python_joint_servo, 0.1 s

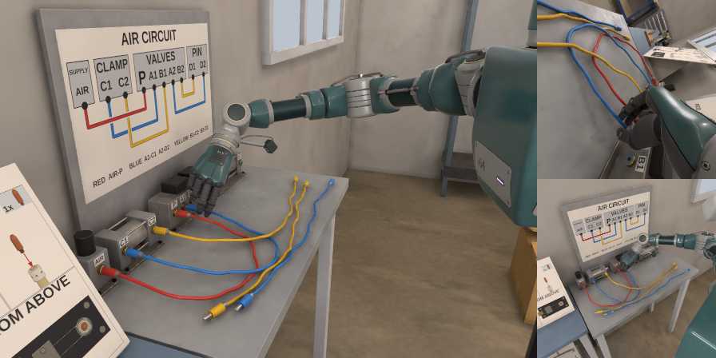R joints 67 56 -74 80 116 -56 -91, 605 -222 42, 36 7 -93, -4 100 6, 10, tips 15 34 124, 24 59 126, 7 59 126, -10 40 66, -22 40 59. Torso joints 720. Base. Camera 356 611 454, 12 -92 -37, -99 -12 0
arm.servo_j([1.161, 0.985, -1.294, 1.391, 2.022, -0.973, -1.586])
arm.gripper.move(0.010)
arm.move_thumb(0.015, 0.034, 0.124)
arm.move_index(0.024, 0.059, 0.126)
arm.move_middle(0.007, 0.059, 0.126)
arm.move_ring(-0.010, 0.040, 0.066)
arm.move_little(-0.022, 0.040, 0.059)
torso.move(0.720)
base.move(0.000, 0.000, 0.000)

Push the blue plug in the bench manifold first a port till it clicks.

arm.servo_j([1.161, 0.985, -1.294, 1.390, 2.022, -0.974, -1.586])
arm.gripper.move(0.002)
arm.move_thumb(0.015, 0.038, 0.124)
arm.move_index(0.024, 0.052, 0.125)
arm.move_middle(0.007, 0.056, 0.125)
arm.move_ring(-0.010, 0.041, 0.065)
